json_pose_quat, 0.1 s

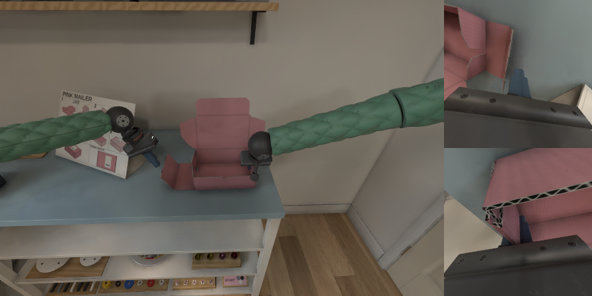R 763 -144 30, 50 0 -87, -1 100 0, 8. L 743 234 74, 0 -40 -92, -1 92 -40, 0. Base. Head -2 35. Camera 150 0 565, 81 -3 -58, -3 -100 0
{"right": {"position": [0.763, -0.144, 0.030], "rotation": [0.258, -0.005, 0.966, -0.001], "gripper": 0.008}, "left": {"position": [0.743, 0.234, 0.074], "rotation": [0.001, -0.003, 0.979, -0.205], "gripper": 0.000}, "base": [0.000, 0.000, 0.000], "head": [-0.033, 0.611]}

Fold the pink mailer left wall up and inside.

{"right": {"position": [0.764, -0.145, 0.030], "rotation": [0.258, -0.004, 0.966, 0.001], "gripper": 0.004}, "left": {"position": [0.743, 0.213, 0.034], "rotation": [0.000, -0.003, 0.976, -0.217]}}
